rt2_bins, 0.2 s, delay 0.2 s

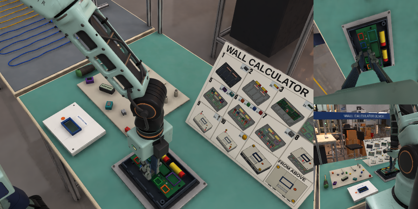R 406 -243 69, 0 0 -100, 100 0 0, 15. Base. Camera 140 -582 790, 44 52 -73, 76 -65 0

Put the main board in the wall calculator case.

0 128 128 126 128 128 127 241 128 128 128
